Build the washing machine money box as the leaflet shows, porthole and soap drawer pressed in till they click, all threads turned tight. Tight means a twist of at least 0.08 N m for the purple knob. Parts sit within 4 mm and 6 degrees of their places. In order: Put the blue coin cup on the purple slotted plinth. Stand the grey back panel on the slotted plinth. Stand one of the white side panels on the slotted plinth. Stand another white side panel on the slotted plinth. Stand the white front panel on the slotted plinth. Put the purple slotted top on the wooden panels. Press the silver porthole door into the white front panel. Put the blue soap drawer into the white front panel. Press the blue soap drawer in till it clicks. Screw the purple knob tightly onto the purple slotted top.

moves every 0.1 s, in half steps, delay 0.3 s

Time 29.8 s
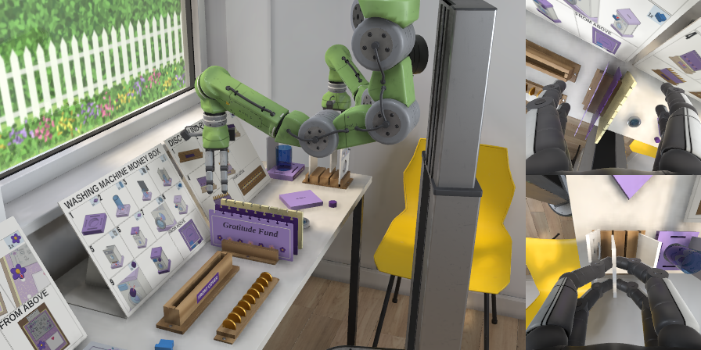C522 R557656732499600502405499530000t518494645i518508645m482508645r482494646e581612660 L468651623500600500496500600126t518574647i518426647m482426647r482574647e534610590

R467484567501434490500
R462498570498432491500e469498574
R456508568497432495500
R447518564497430497500
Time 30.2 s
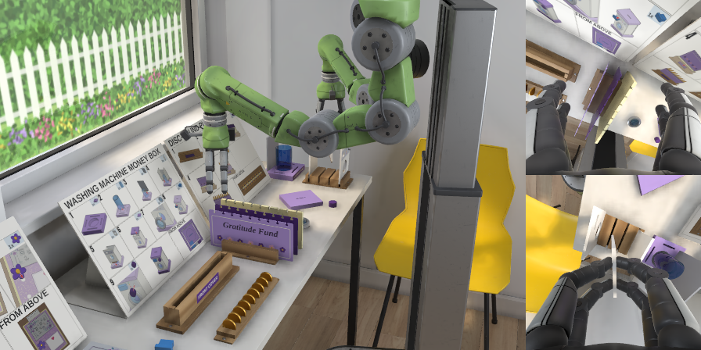C522 R553650742505600506401505490000t518494645i518508645m482508645r482494646e577612673 L468651623500600500496500600126t518574647i518426647m482426647r482574647e534610590

R439526557496432499500
R427530547495434503500
R422530537494436505500
R427528526494444507500
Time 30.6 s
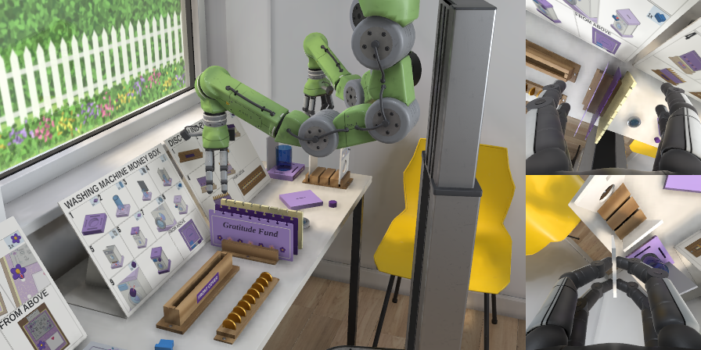C522 R543653756506600505418508444000t518494645i518508645m482508645r482494646e570613688 L468651623500600500496500600126t518574647i518426647m482426647r482574647e534610590

R438522517494456507500
R455516510496470505500
R470508503498480506500
R488504498
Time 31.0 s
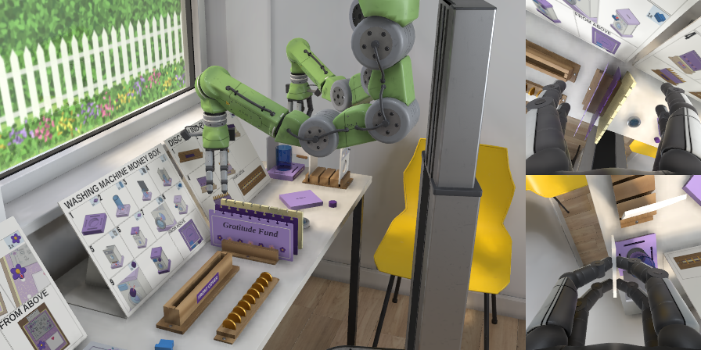C522 R529658763503600502445503417000t518494645i518508645m482508645r482494646e564615697 L468651624500600500496500600126t518574647i518426647m482426647r482574647e534610590

R497500497501496502500
hold
hold
R500502500499500502500
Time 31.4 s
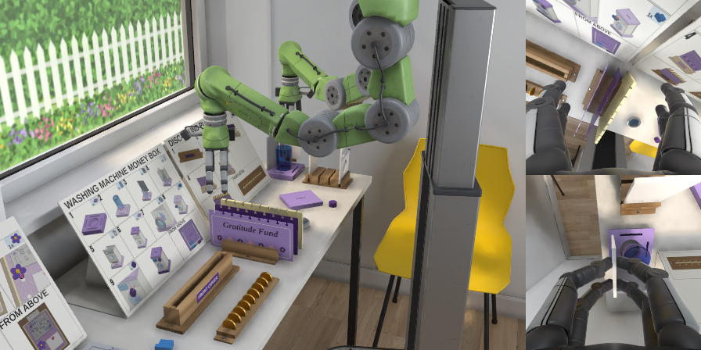C522 R522661765500600500459500409000t518494645i518508645m482508645r482494646e561615700 L468651624500600500496500600126t518574647i518426647m482426647r482574647e534610590

R497506503497500503500
R497508503
R498508501
R500508500
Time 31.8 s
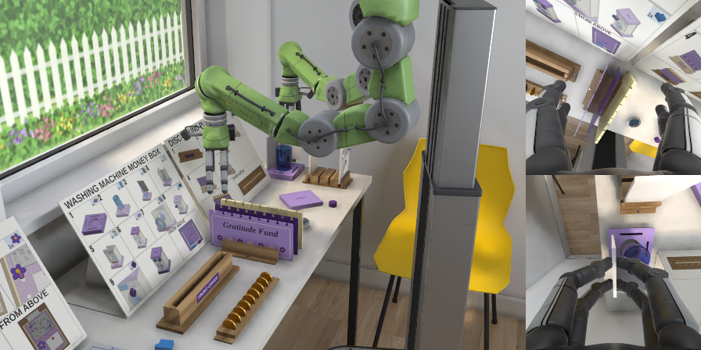C522 R522661765500600500460500408000t518494645i518508645m482508645r482494646e561616700 L468651623500600500496500600126t518574647i518426647m482426647r482574647e534610590

R501510498
R503516497
R504522495
hold
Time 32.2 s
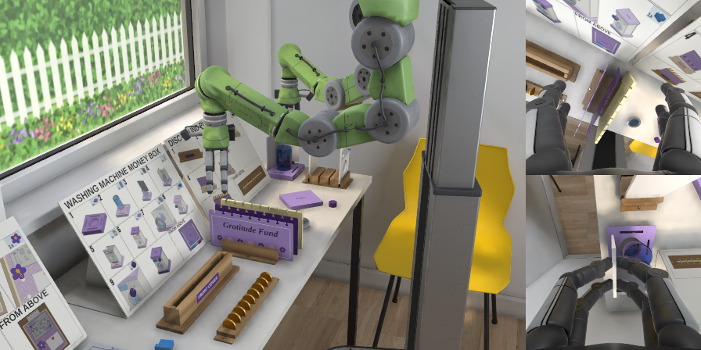C522 R521663766499600499460498408000t518494645i518508645m482508645r482494646e560616701 L468651624500600500496500600126t518574647i518426647m482426647r482574647e534610590

R503522497
hold
R503522497
hold
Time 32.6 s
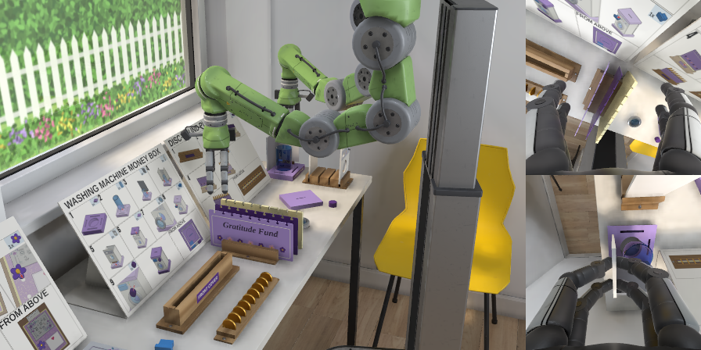C522 R521663766498600500460499408000t518495645i518508645m482508645r482495646e560616701 L468651623500600500496500600126t518574647i518426647m482426647r482574647e534610590

R504516495
R506508495
R506502495
R507494496
R508488494
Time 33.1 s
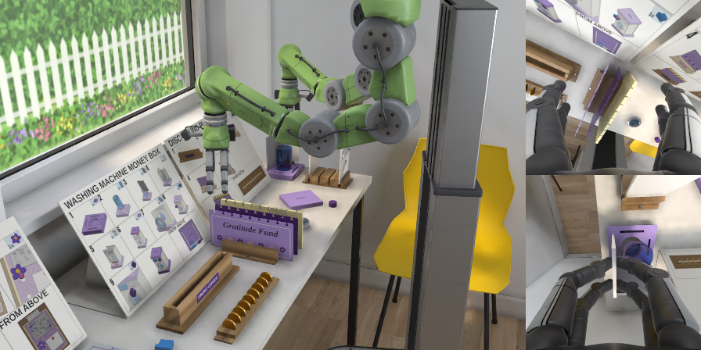C522 R521663766499600499460499408000t518495645i518508645m482508645r482495646e560616701 L468651623500600500496500600126t518574647i518426647m482426647r482574647e534610590

R507482496
hold
hold
R501498496498500499500
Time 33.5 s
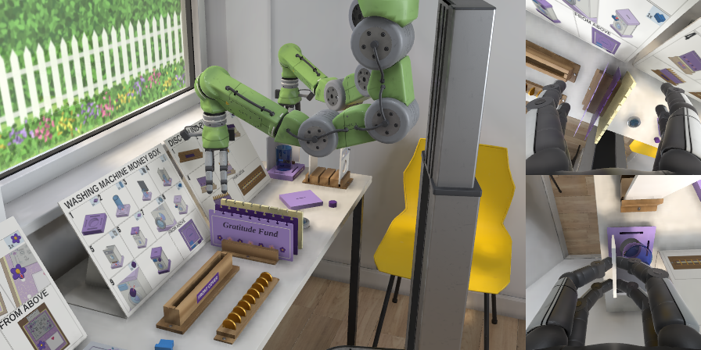C522 R521663765499600499460498408000t518494645i518508645m482508645r482495646e561616701 L467651624500600500496500600126t518574647i518426647m482426647r482574647e534610590

hold
hold
R498502499
R496506499
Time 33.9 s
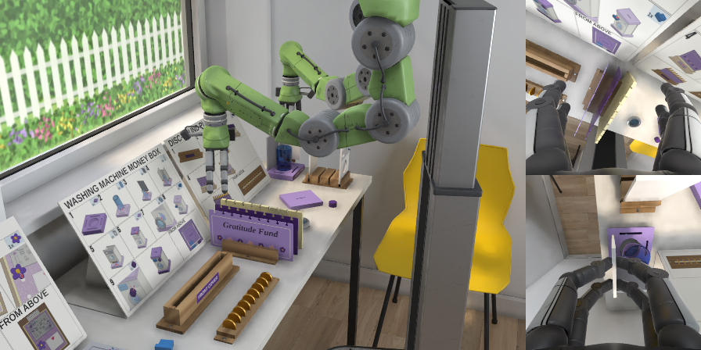C522 R522661765499600498460498408000t518494645i518508645m482508645r482495646e560615701 L468651623500600500496500600126t518574647i518426647m482426647r482574647e534610590

R496508499502500499500
R499508498
R501508498
R502512499
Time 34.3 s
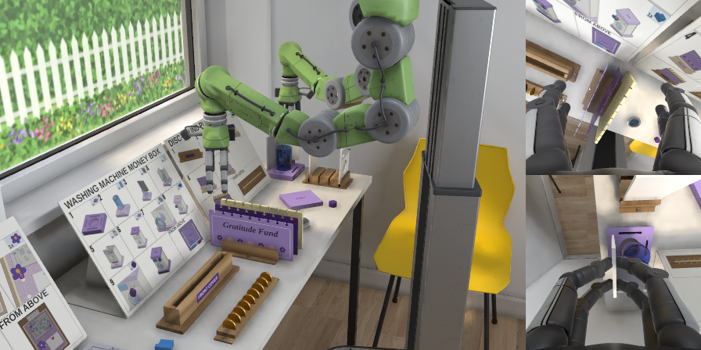C522 R521662765499600498460498408000t518494645i518508645m482508645r482495646e560615701 L468651624500600500496500600126t518574647i518426647m482426647r482574647e534610590

R502514499
R501514498
R501508498
R503504497
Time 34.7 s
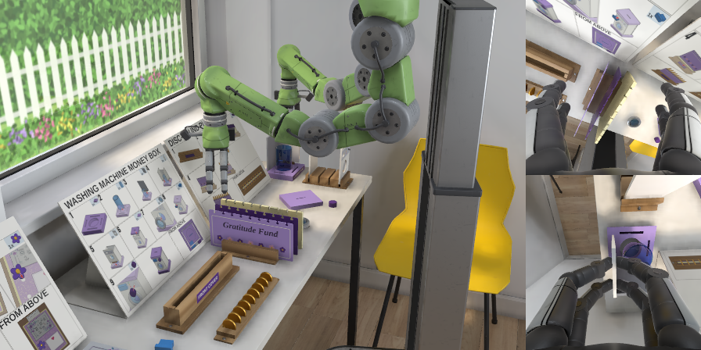C522 R521664765500600499460499408000t518494645i518508645m482508645r482495646e560616701 L468651623500600500496500600126t518574647i518426647m482426647r482574647e534610590

hold
hold
R501500498t500523485i500466477m500465477r500535475
R501498498t500508496i500487494m500487494r500513494
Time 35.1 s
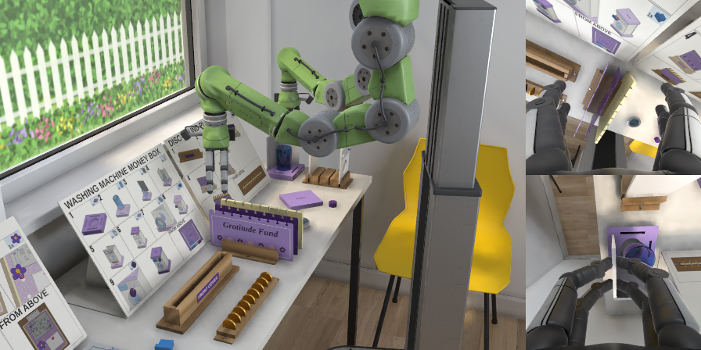C522 R521666765500600499460499408000t518494645i518508645m482508645r482495646e560617701 L468651623500600500496500600126t518574647i518426647m482426647r482574647e534610590

Rt500499500i500500501m500500501r500500501
R503496497t500499500i500501500m500501500r500499500
R503488497t500499500i500501500m500501500r500499500
R503476497t500499499i500501499m500501499r500499499
R501468498t500495499i500505499m500505499r500494499
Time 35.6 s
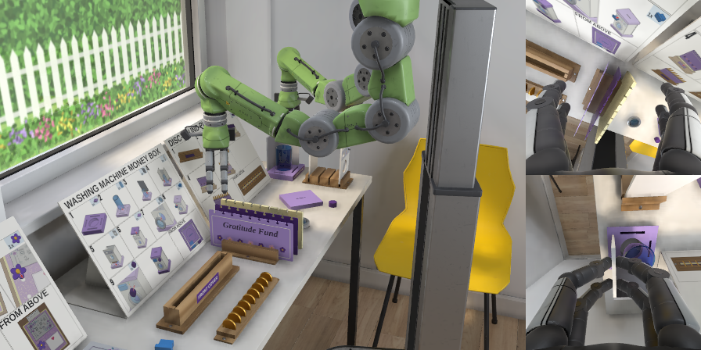C522 R521666765499600499460499408002t518492646i518510646m482510646r482492647e560617701 L468651624500600500496500600126t518574647i518426647m482426647r482574647e534610590

R501468498t500487500i500512500m500512500r500486499
R502480499t500489501i500510501m500510501r500488500
Rm500506501
Rt500498501r500497501
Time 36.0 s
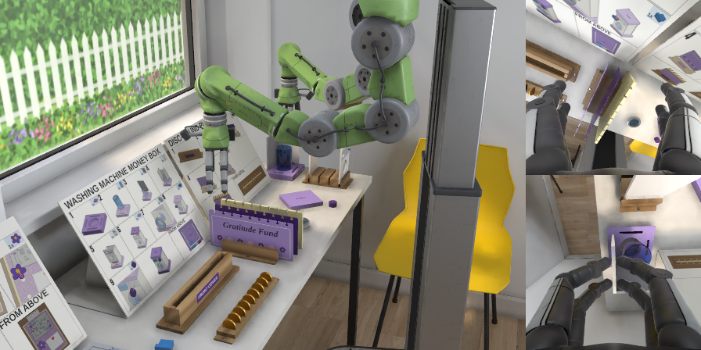C522 R521661765500600499460499408013t518486645i518515645m482515646r482486646e560615701 L468651624500600500496500600126t518574647i518426647m482426647r482574647e534610590

R501498498
hold
hold
hold
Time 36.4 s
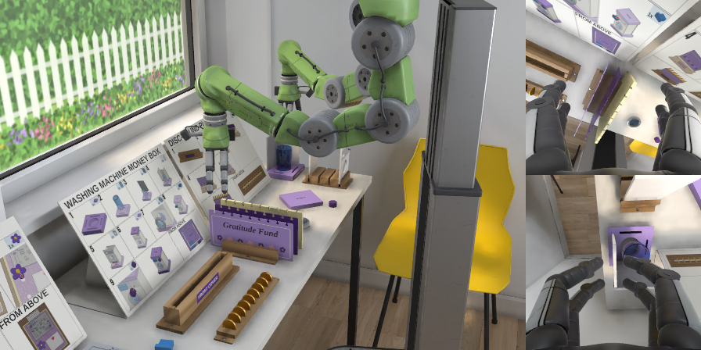C522 R521660765500600499460499408026t518479646i518521646m482521646r482479646e560614701 L468651623500600500496500600126t518574647i518426647m482426647r482574647e534610590

R501496496
hold
hold
hold
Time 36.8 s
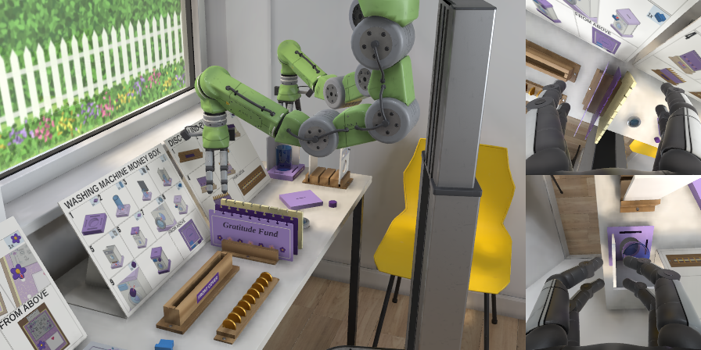C522 R521660765500600499460499408026t518479646i518521646m482521647r482478647e560614701 L468651623500600500496500600126t518574647i518426647m482426647r482574647e534610590

R507498492500510500500
R513494485500522500500
R520492475500536500500e516502476
R527488466502550501500e520504468
R531490459500560500500
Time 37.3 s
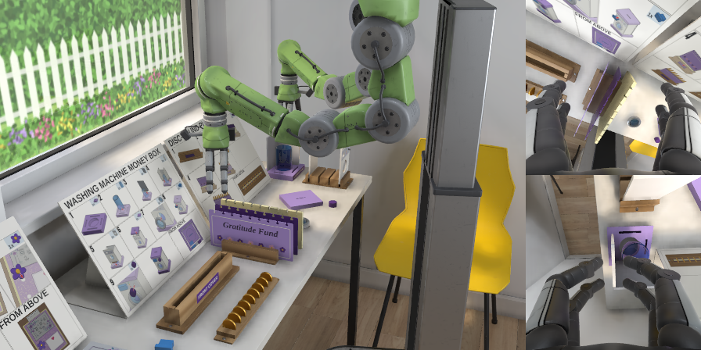C522 R521660765500600499458499409026t518479646i518521646m482521647r482478647e560614701 L468651624500600500496500600126t518574647i518426647m482426647r482574647e534610590

R532494457500566500500
R531496459500570500500
R531496461500570500500
R531498461498570499500
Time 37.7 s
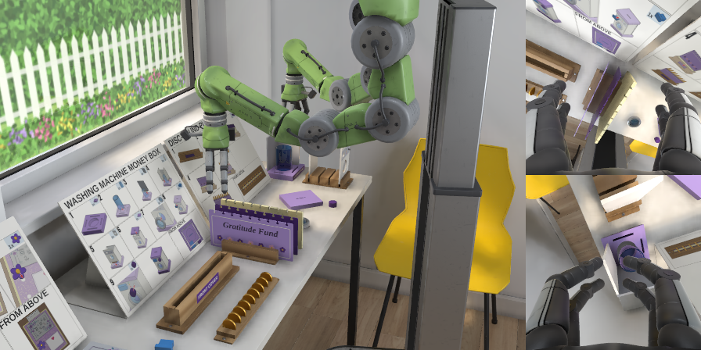C522 R526658759499600500431499428026t518479646i518521646m482521647r482478647e564614694 L468651623500600500496500600126t518574647i518426647m482426647r482574647e534610590

R529500459498570499500
R530502457498570499500
R530504457500568500500
R529506459500564500500
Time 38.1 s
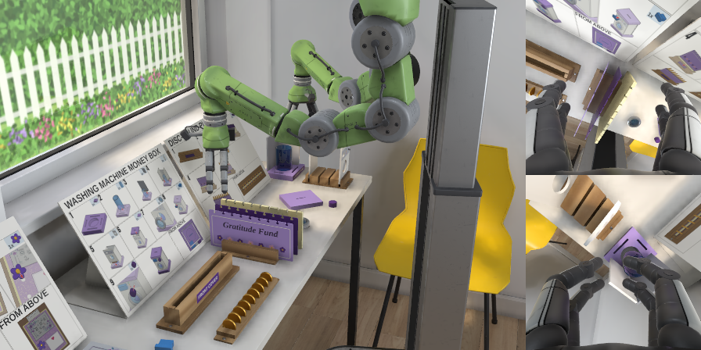C522 R532658751499600501405499470026t518479646i518521646m482521647r482478647e570612685 L468651623500600500496500600126t518574647i518426647m482426647r482574647e534610590

R528506462498556499500
R521506471498540499500e514498475
R514504481498526499500e509506484
R507502490500514500500e504508493
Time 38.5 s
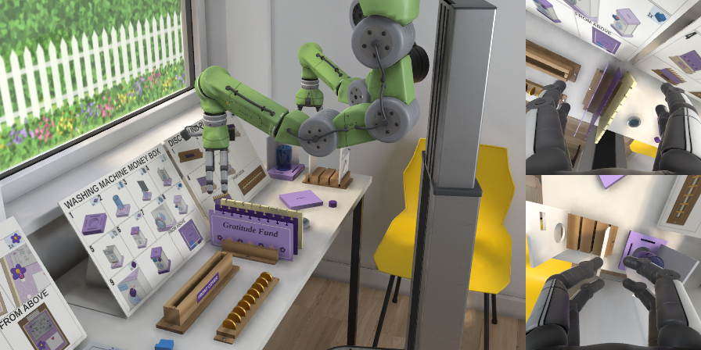C522 R538658743499600501402499518026t518479646i518521646m482521647r482478647e575610676 L468651623500600500496500600126t518574647i518426647m482426647r482574647e534610590

hold
hold
hold
hold
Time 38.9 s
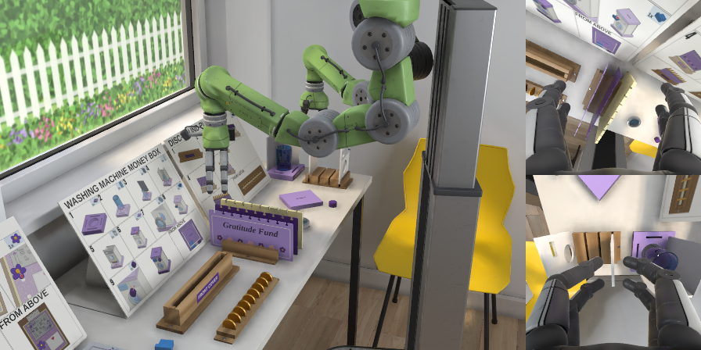C522 R540659738499600500408499539026t518479646i518521646m482521647r482478647e578611672 L468651623500600500496500600126t518574647i518426647m482426647r482574647e534610590

hold
R502500499
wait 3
R502510499t500504500i500496500m500495500r500505500
R502520499
R502526499t500504500i500496500m500495500r500505500
R502526501500500500500t500504500i500496500m500495500r500505500
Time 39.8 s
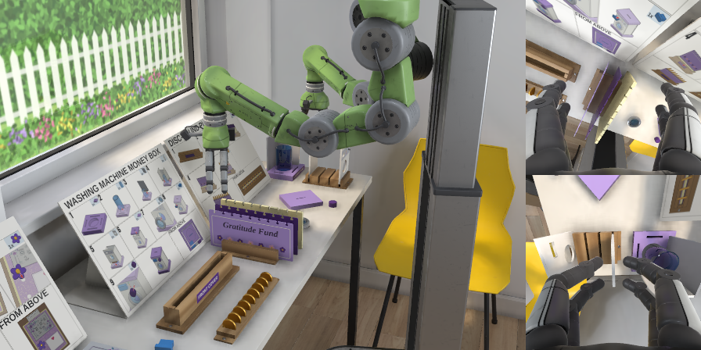C522 R541660738500600500408499539026t518479646i518521646m482521647r482478647e578611672 L468651623500600500496500600126t518574647i518426647m482426647r482574647e534610590

R502522499t500504500i500496500m500495500r500505500
R502514499t500504500i500496500m500495500r500505500
Rt500504500i500495500m500495500r500506500
Rt500504500i500495500m500495500r500506500
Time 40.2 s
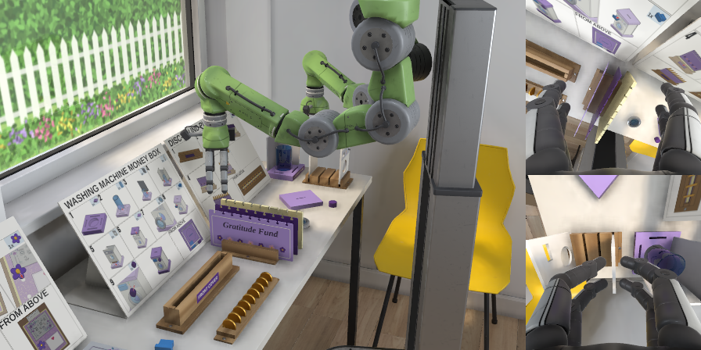C522 R541665738500600500408500539017t518484646i518517646m482516647r482484647e578613671 L468651623500600500496500600126t518574647i518426647m482426647r482574647e534610590

Rt500504500i500495500m500495500r500506500
Rt500504500i500495500m500495500r500506500
R501500498t500504500i500495500m500500499r500501499
Rt500506498i500491496m500489495r500511495
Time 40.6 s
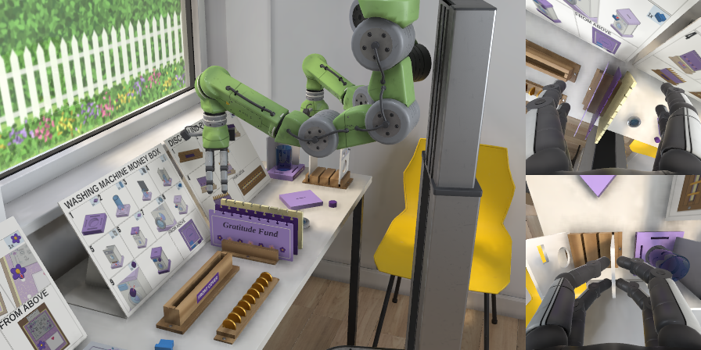C522 R541667739500600500408500539006t518489646i518512646m482510647r482490647e578614671 L468651623500600500496500600126t518574647i518426647m482426647r482574647e534610590

R502498499t500518490i500473484m500470483r500529482
R502484499t500529480i500460469m500457468r500543468
R502468499t500531477i500457464m500455463r500545462
R501460498500498500500i500458466m500456464r500545463
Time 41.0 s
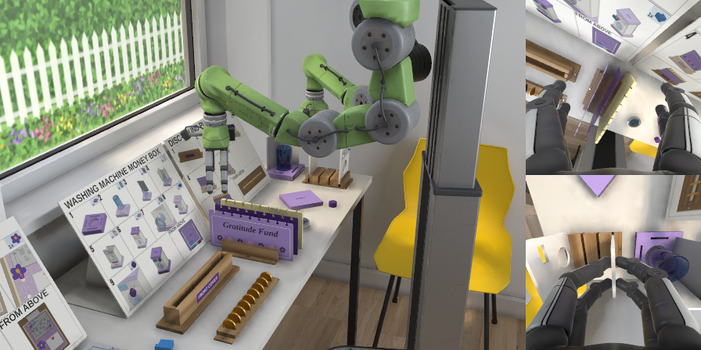C522 R541667738500600500408500539001t518492647i518509647m482509647r482492647e578614671 L468651623500600500496500600126t518574647i518426647m482426647r482574647e534610590

R501462498498492501500t500529479
R496470499493474502500
R492474500491458502500
R480474498491442503500
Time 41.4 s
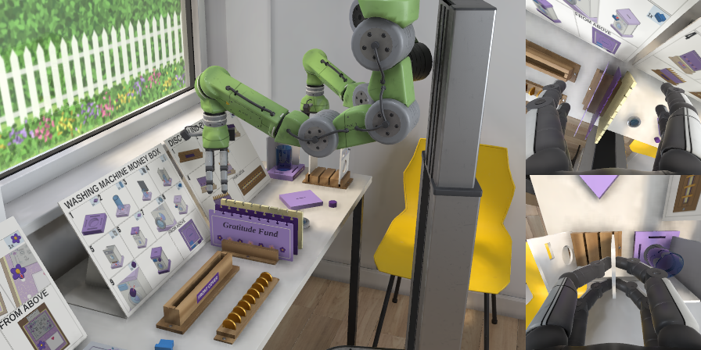C522 R541661738500600500408500538000t518494645i518508646m482507646r482494646e578611672 L468651623500600500496500600126t518574647i518426647m482426647r482574647e534610590

R468472495490430505500
R460476494492426506500
R454484494496424507500
R451494498500426508500
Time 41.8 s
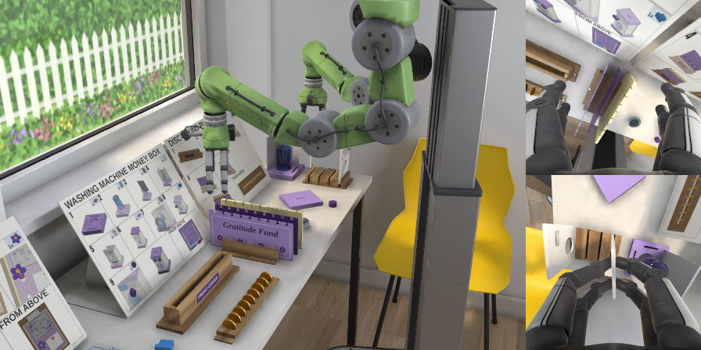C522 R539656738499600495401499513000t518494645i518508646m482507646r482494646e576609675 L468651623500600500496500600126t518574647i518426647m482426647r482574647e534610590

R448504499502426509500
R446514505504426507500
R445522510507426506500
R449528518509434505500
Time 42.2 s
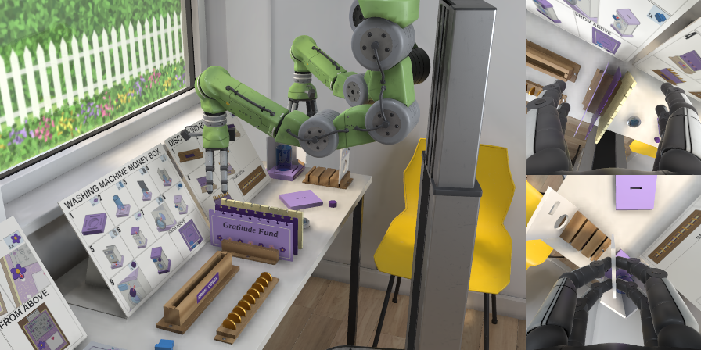C522 R529653737499600491408495460000t518494645i518508646m482507646r482494646e572608681 L468651623500600500496500600126t518574647i518426647m482426647r482574647e534610590

R454530520512442502500
R468524517512458502500e483516509
R478516512510472501500e491510503 Le500496500
hold
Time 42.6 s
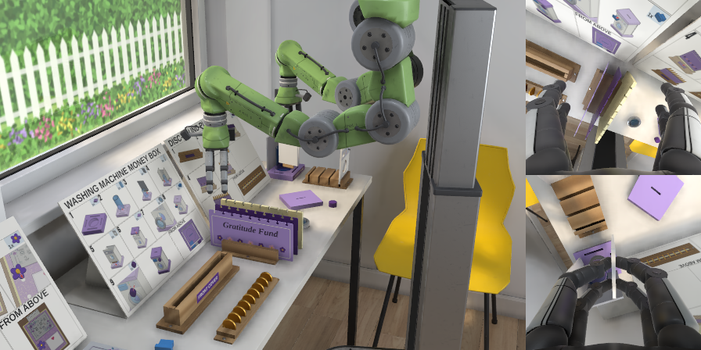C522 R518657740499600493440494420000t518494645i518508646m482507646r482494646e566613686 L468651623500600500496500600126t518574647i518426647m482426647r482574647e534610590

hold
R502496499
R502498499502500501500
hold
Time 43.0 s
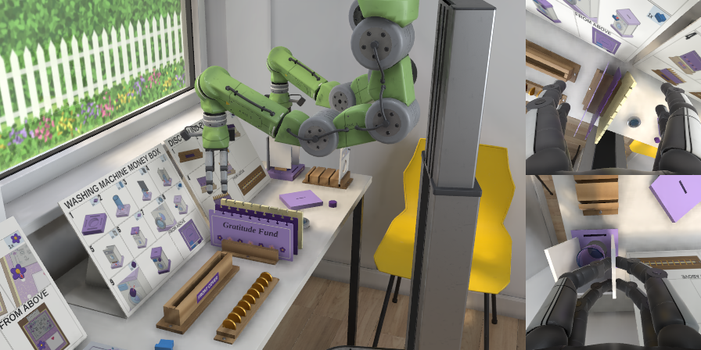C522 R512661743500600499460499408000t518494645i518508646m482507646r482494646e563616688 L468651623500600500496500600126t518574647i518426647m482426647r482574647e534610590

hold
R498504499499500502500
R496508501499500504500
R496510501
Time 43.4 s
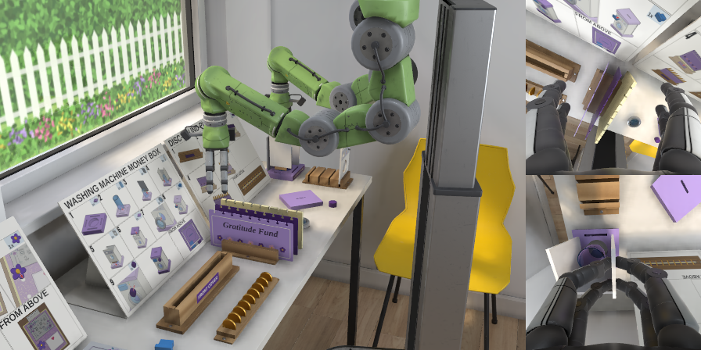C522 R512661743500600500460500408000t518494645i518508646m482507646r482494646e563616688 L468651623500600500496500600126t518574647i518426647m482426647r482574647e534610590

R498508499
R501510498
R502510499
R502514499
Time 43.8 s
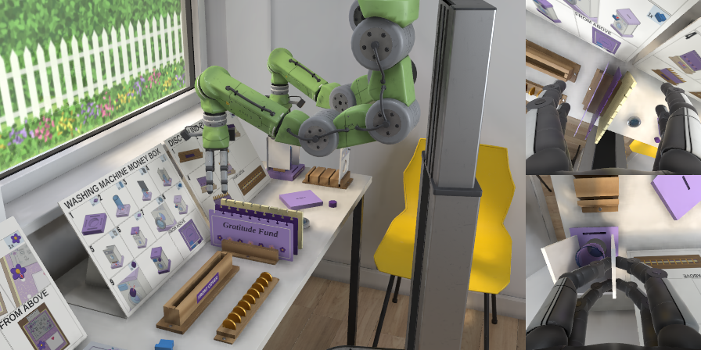C522 R511663743498600500460499408000t518494645i518508646m482507646r482494646e563617688 L468651623500600500496500600126t518574647i518426647m482426647r482574647e534610590

R501516498
hold
hold
hold
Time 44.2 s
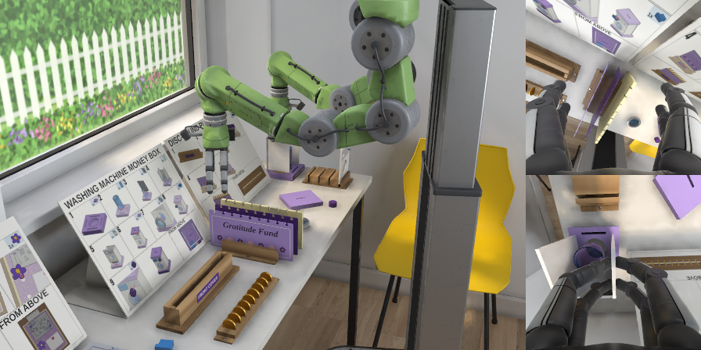C522 R511666743498600499460499408000t518494645i518508646m482507646r482494646e563619688 L468651623500600500496500600126t518574647i518426647m482426647r482574647e534610590

Rt500516491i500475486m500474485r500526485
Rt500500501i500499500m500499500r500501500
Rt500499500i500501500m500501500r500499500
R502498499t500499500i500501500m500501500r500499500
R502488499t500499499i500501499m500501499r500499499
R502476499t500498499i500502499m500502499r500498499
R502468499t500491500i500509500m500509500r500490500
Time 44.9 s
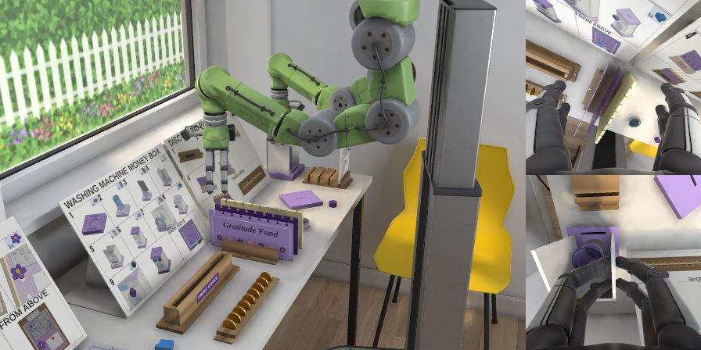C522 R511667743498600500460499408002t518491646i518510646m482510647r482491647e563619688 L468651623500600500496500600126t518574647i518426647m482426647r482574647e534610590

R501470496t500487501i500511501m500512500r500487500
R501480496t500491501m500509500r500490500
R501490498
hold
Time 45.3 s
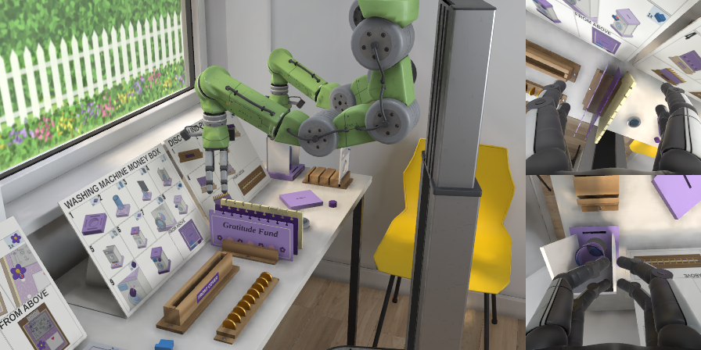C522 R511662744498600500460499408018t518483646i518517646m482517646r482483647e563616688 L468651623500600500496500600126t518574647i518426647m482426647r482574647e534610590

hold
R512498495499508502500
R526494491498518501500
R545490489498534501500
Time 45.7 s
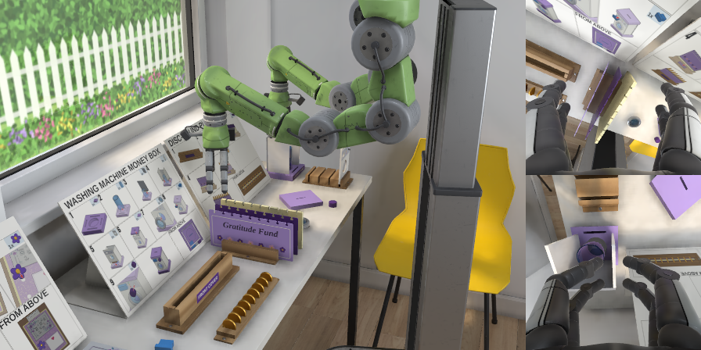C522 R511660743498600500460499408026t518479646i518521647m482521646r482478646e563616688 L468651623500600500496500600126t518574647i518426647m482426647r482574647e534610590

R561486485498548501500 Le498506501
R577486481496560501500
R586486478494568500500
R591488475494572500500
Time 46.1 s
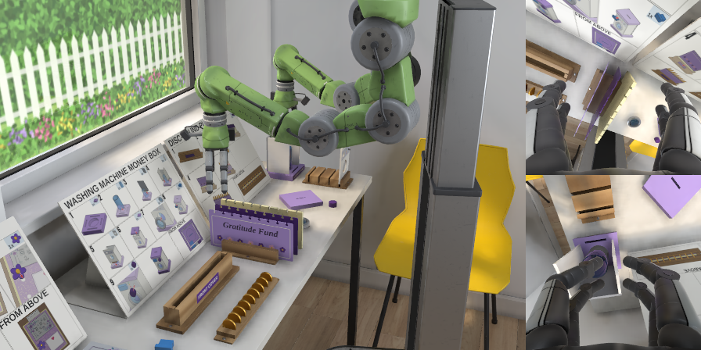C522 R517659742497600499445497417026t518479646i518521647m482521646r482478646e566615686 L468651624500600500496500600126t518574647i518426647m482426647r482574647e534610590

R592490473496574499500
R592494473497574497500
R590498471497574495500e524488442
R589504468497572495500
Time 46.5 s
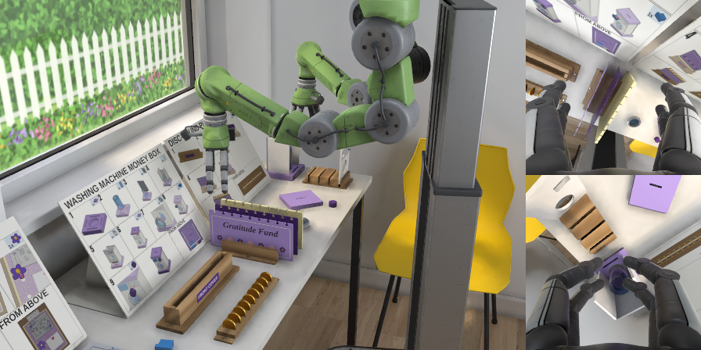C522 R537657737494600497409494458026t518479646i518521647m482521646r482478646e577611673 L468651623500600500496500600126t518574647i518426647m482426647r482574647e534611590

R587508468500570494500
R580512472500564494500
R566514474502554494500
R549512481501540496500
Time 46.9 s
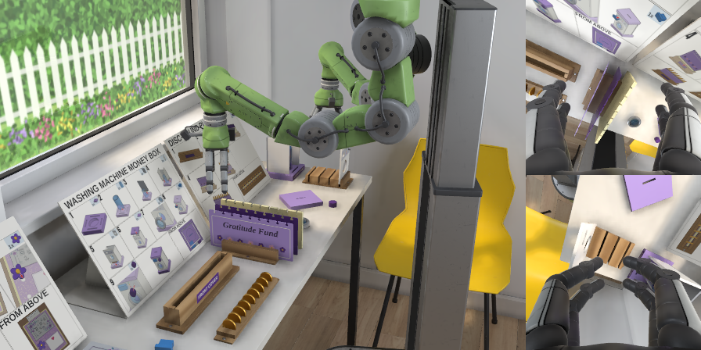C522 R555657731496600499400496509026t518479646i518521647m482521646r482478646e581609660 L468651623500600500496500600126t518574647i518426647m482426647r482574647e534611590

R531508488501526498500
R516504494
R507502498
R502500499501500498500
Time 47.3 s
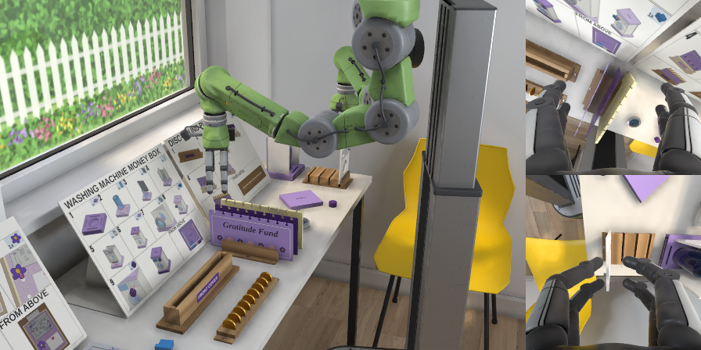C522 R565659728498600501407498537026t518479646i518521647m482521646r482478646e581609653 L468651623500600500496500600126t518574647i518426647m482426647r482574647e534611590

hold
hold
R504510499t500502500i500497500m500498500r500502500e498514501 Le500498500
R504520501499500502500t500504500i500495500m500496500r500504500
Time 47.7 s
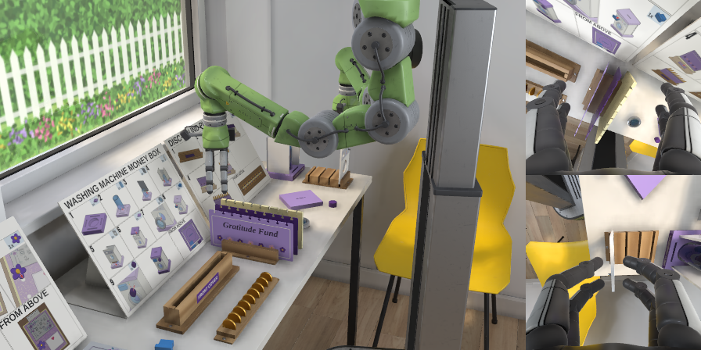C522 R566660727499600501408498540026t518479646i518521647m482521646r482478646e580610652 L468651623500600500496500600126t518574647i518426647m482426647r482574647e534611590

R504528501t500504500i500495500r500504500
R504528499t500504500i500495500m500496500r500504500
R502522499t500504500i500495500m500496500r500504500
R502514499t500504500i500495500m500496500r500504500
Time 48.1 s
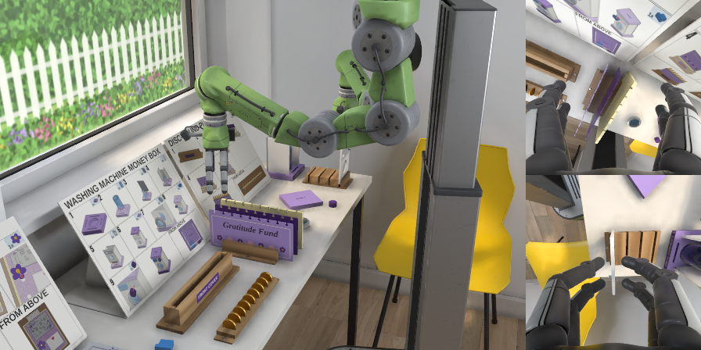C522 R566662727498600500408498540020t518482646i518518647m482519646r482481646e580612652 L468651623500600500496500600126t518574647i518426647m482426647r482574647e534611590

Rt500504500i500495500m500496500r500504500e498532499
Rt500504500i500495500m500496500r500504500e498528499
Rt500504500i500495500m500496500r500504500e498522499
Rt500504500i500495500m500496500r500504500e498516499
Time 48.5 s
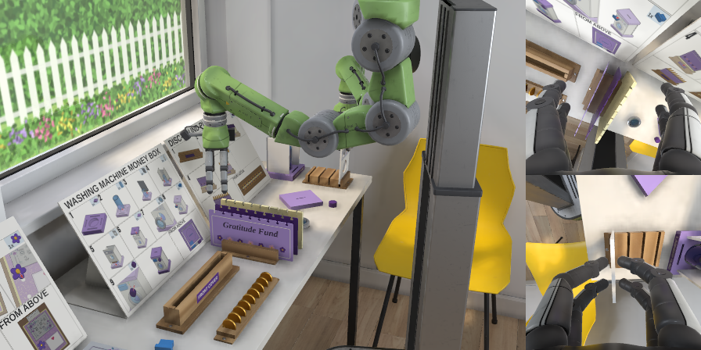C522 R566667727498600500408498540009t518487646i518512647m482514646r482486646e580614652 L468651623500600500496500600126t518574647i518426647m482426647r482574647e534610590

Rt500504500i500495499m500496500r500505500e498516499
Rt500499500i500499499m500496500r500505500
R502498499m500495500r500501500
R502486499t500508497i500488495m500491496r500510496
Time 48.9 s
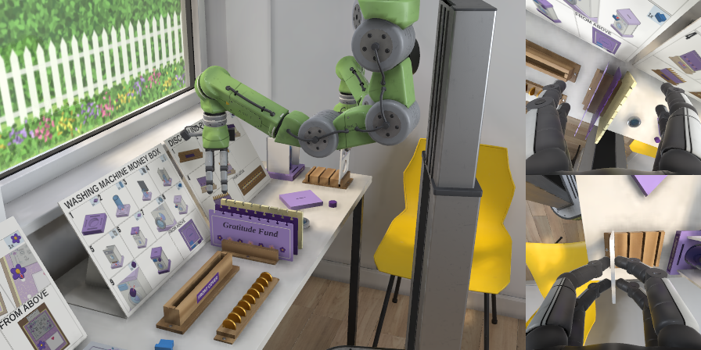C522 R566667728498600501408498540002t518491647i518509647m482510646r482490647e580615652 L468651623500600500496500600126t518574647i518426647m482426647r482574647e534610590

R502472499t500522489i500470483m500473484r500528483
R500462500t500532480i500457467m500459468r500542468
R498458501t500533477i500455462m500457464r500544464
R485458508i500455463m500458466r500543466
